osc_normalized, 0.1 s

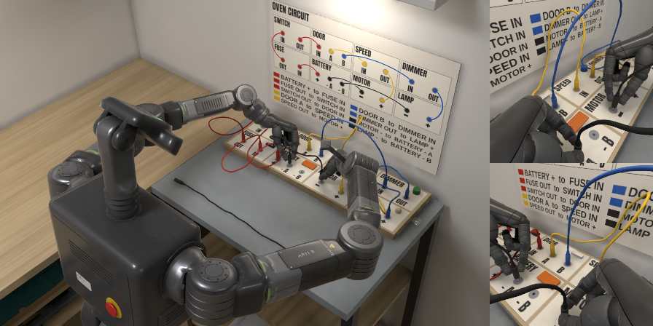R 661 -38 59, -16 54 -83, 94 34 4, 0, tips 15 36 125, 16 57 126, 7 44 66, -10 42 59, -22 41 53. L 662 90 59, -31 -48 -82, -85 53 1, 0, tips 15 -37 125, 17 -57 126, 7 -44 66, -10 -41 59, -22 -41 53. Base. Camera -384 -746 1186, 54 53 -65, 67 -74 -5

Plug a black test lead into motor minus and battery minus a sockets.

[-0.003, 0.000, -0.007, 0.000, 0.000, 0.000, 1.00, 0.000, 0.000, 0.000, 0.000, 0.000, 0.000, 0.000, 0.000, 0.000, 0.000, 0.000, 0.000, 0.000, 0.000, 0.000, -0.002, 0.001, -0.004, 0.000, 0.000, 0.000, 1.00, 0.000, 0.000, 0.000, 0.000, 0.000, 0.000, 0.000, 0.000, 0.000, 0.000, 0.000, 0.000, 0.000, 0.000, 0.000, 0.000, 0.000, 0.000]
